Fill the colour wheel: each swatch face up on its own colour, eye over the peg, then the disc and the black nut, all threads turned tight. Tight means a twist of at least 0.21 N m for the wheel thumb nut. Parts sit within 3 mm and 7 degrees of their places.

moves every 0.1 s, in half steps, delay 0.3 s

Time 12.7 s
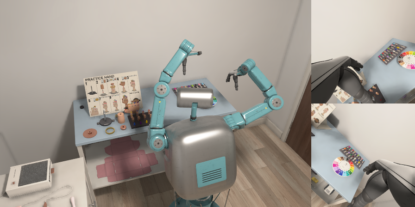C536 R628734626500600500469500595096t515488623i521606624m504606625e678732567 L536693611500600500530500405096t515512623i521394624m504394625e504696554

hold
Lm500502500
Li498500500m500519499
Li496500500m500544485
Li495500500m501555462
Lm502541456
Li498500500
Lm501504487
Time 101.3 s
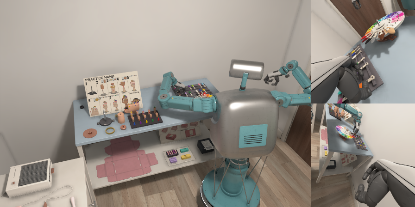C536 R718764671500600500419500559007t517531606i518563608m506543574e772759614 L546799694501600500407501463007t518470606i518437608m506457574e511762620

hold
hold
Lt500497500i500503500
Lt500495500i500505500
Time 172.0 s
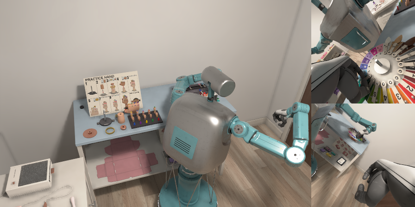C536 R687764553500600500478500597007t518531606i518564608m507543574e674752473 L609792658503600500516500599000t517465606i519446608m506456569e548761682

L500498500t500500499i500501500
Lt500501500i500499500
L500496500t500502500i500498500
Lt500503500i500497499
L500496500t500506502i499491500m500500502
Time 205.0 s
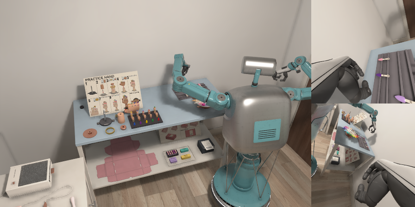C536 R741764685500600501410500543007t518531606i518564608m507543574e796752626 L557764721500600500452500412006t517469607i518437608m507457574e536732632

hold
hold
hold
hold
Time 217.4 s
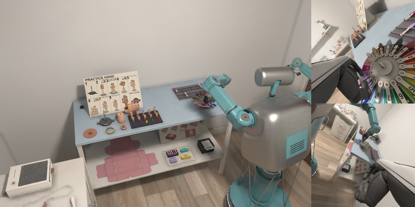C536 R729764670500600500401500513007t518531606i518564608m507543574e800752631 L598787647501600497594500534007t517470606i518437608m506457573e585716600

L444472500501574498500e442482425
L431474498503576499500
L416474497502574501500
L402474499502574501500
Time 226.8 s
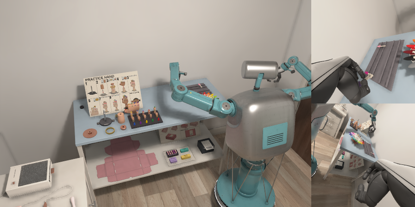C536 R725764682500600500403500526007t518531606i518564608m507543574e790752632 L538765684500600500480500402000t518465606i519446608m507456569e534728590

B490496515
hold
hold
hold
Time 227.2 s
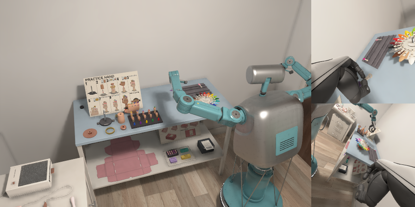C536 R718764676500600501401500513007t518531606i518564608m507543574e789752637 L532764653500600501493501400000t518465606i519446608m507456569e540728560

hold
hold
hold
L519504498500492500500
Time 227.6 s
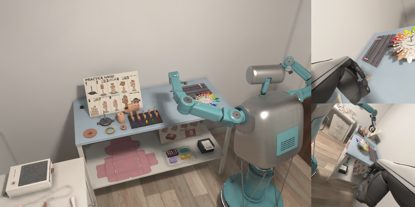C536 R718764677500600500401500512007t518531606i518564608m507543574e789752637 L532764653500600501493501400000t518465606i519446608m507456569e540728560

L543506495500480500500
L574512491499466502500
L599518488499454502500
L612520488499444502500
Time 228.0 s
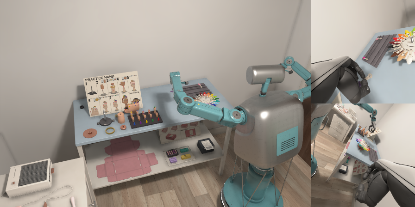C536 R718764677500600500401500512007t518531606i518564608m507543574e789752637 L534765653500600500498500400000t518465606i519446608m507456569e540728559

L616522488500438500500e520452531
L614524489500432500500e531442558
L607524488499428502500
L598522489499428502500
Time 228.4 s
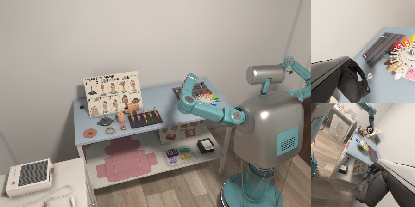C536 R718764676500600500401500512007t518531606i518564608m507543574e789752637 L555769650498600499532500405000t518465606i519446608m507456569e541724556

L588522491498428499500
L573524493498428499500e571466602
L562524493497426501500e577474596
L549524496497428501500
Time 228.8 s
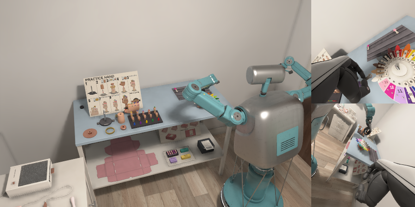C536 R718764677500600500401500512007t518531606i518564608m507543574e789752637 L577774647497600498575501434000t518465606i519446608m507456569e550713573

L539526498498432499500
L523540498498450499500
L510552498498470499500
L503546499498486499500
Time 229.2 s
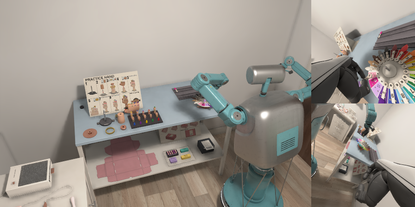C536 R718764677500600500401500512007t518531606i518564608m507543574e789752637 L590779646499600495598501481000t518465606i519446608m507456569e565708592

L500530500
L500514500
hold
hold
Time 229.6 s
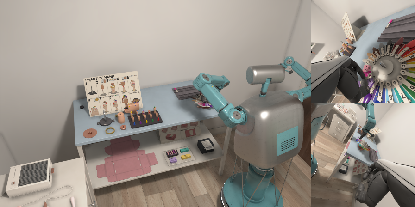C536 R718764677500600500401500512007t518531606i518564608m507543574e789752637 L592788646500600494600500501000t518465606i519446608m507456569e570713601

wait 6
L500502504502500501500
L502504505504500500500
L503506504
hold
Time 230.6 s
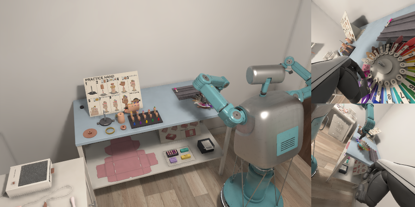C536 R718764677500600500401500512007t518531606i518564608m507543574e789752637 L592789646500600494600500501000t518465606i519446608m507456569e570714602

L500506500
L498510499
L498510499
L498508499
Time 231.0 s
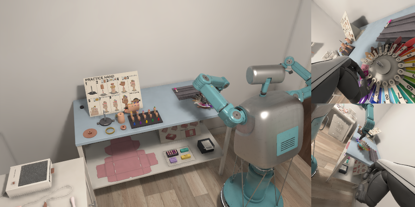C536 R718764677500600500401500512007t518531606i518564608m507543574e789752637 L592790646500600496600500501000t518465606i519446608m507456569e570714602

L500506500
hold
hold
L500500500t501499499i500501499
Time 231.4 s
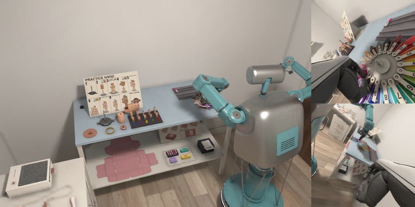C536 R718764677500600500401500512007t518531606i518564608m507543574e789752637 L592792646500600496600500501000t517465606i519446608m507456569e569715603

Lt500499500i500501500
L500498500t500501500i500499500
Lt500502500i500498500
L500496500t500503500i500497500
Lt500506500i499491500m500500502
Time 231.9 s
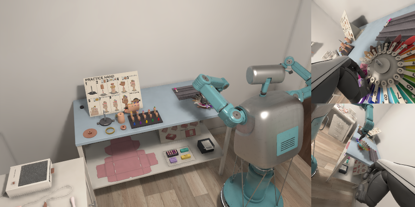C536 R718764677500600500401500512007t518531606i518564608m507543574e789752637 L592792646500600496600500501000t518465606i519446608m507456569e569715603

L500496500t500504500m500500504
L499494502t500501500
L499486502m500500503
L500474500e503482490
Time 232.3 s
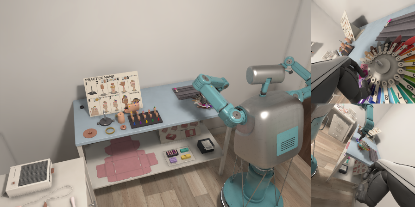C536 R718764677500600500401500512007t518531606i518564608m507543574e789752637 L592791646500600496600500501006t518469606i519440608m507456570e569715602

L500450500500506500500e503470481
L497430505502514501500e499462470
L494428517503534499500
L487438534503554499500m500500501
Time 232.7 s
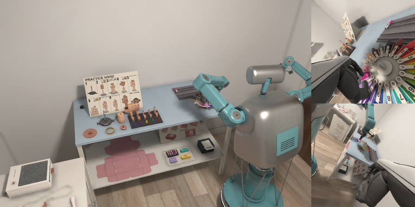C536 R718764677500600500401500512007t518531606i518564608m507543574e789752637 L592787647500600496600500500007t518469606i518437608m507456573e570713601

L480442553503564499500
L474444563504560500500
L476456555504546500500
L484472539503528499500
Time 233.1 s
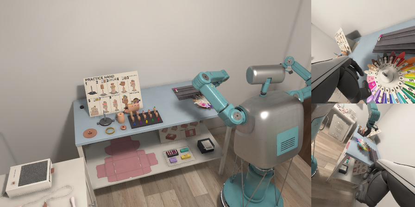C536 R718764677500600500401500512007t518531606i518564608m507543574e789752637 L590772652500600498596500471007t518469606i518437608m507456574e567707594

L492488520500514500500
hold
hold
hold
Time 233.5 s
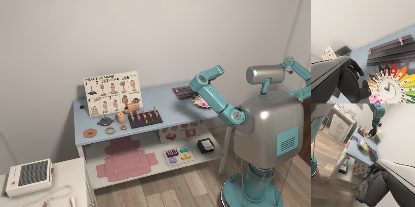C536 R718764677500600500401500512007t518531606i518564608m507543574e789752637 L586764662500600499583500445007t518469606i518437608m507456574e563708590

B503502496
B511508483
B521517467
B531525452
B539530441
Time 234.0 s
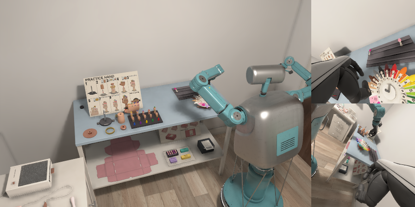C536 R718764676500600500401500513007t518531606i518564608m507543574e788752637 L586764663499600499582500443007t518469606i518437608m507456574e562708591

B543531435
B542531435
B538529440
B532524451
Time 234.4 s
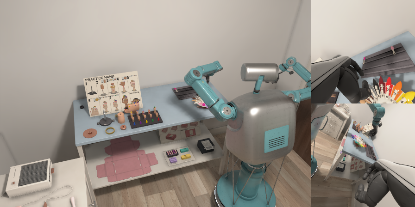C536 R721764678500600501403500526007t518531606i518564608m507543574e785752629 L588764682499600500574500433007t518469606i518437608m507456574e555708614

B522517465
B511509482
hold
hold
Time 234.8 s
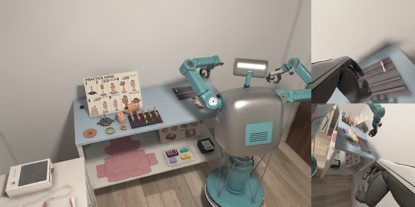C536 R725764679500600501410500543007t518531606i518564608m507543574e780752619 L595764707499600499561500421007t518469606i518437608m507456574e551708646

hold
hold
hold
hold
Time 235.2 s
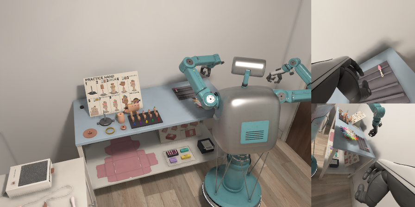C536 R726764679500600501411500546007t518531606i518564608m507543574e779752617 L597764711499600500558500419007t518469606i518437608m507456574e551708651

L481506502500510500500
L457514505500522500500
L425524506500540500500
L402532508500556500500
L387538510500566500500e392564425
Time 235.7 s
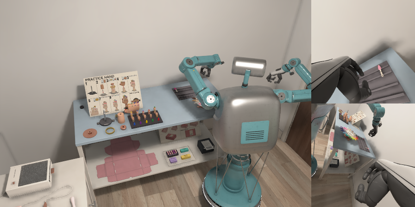C536 R726764679500600500411500546007t518531606i518564608m507543574e779752617 L596764711499600500556500417007t518469606i518437608m507456574e549708651

L387540510500570500500e409564422
L399538509500572500500
L409536507500572500500
L417536509500570500500
